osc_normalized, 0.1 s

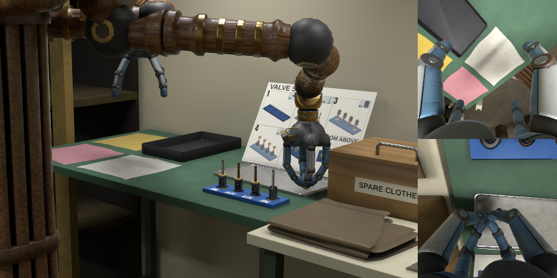R 657 -417 874, 0 0 -100, 71 70 -1, 7, tips 0 -14 177, 15 0 176, -1 13 176, -15 0 177. L 587 199 1094, 0 0 -100, 0 -100 0, 195, tips 0 110 179, 110 0 179, 0 -110 179, -110 0 179. Base. Camera -951 -1441 1377, 74 64 -20, 66 -75 0

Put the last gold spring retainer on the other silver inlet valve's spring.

[0.000, -0.003, 0.045, 0.000, 0.000, 0.000, 0.96, 0.000, 0.000, 0.000, 0.000, 0.000, 0.000, 0.000, 0.000, 0.000, 0.000, 0.000, 0.000, 0.000, 0.000, 0.000, 0.000, 0.000, 0.000, -1.00, 0.000, 0.000, 0.000, 0.000, 0.000, 0.000, 0.000, 0.000, 0.000, 0.000, 0.000, 0.000, 0.000, 0.000, 0.000]
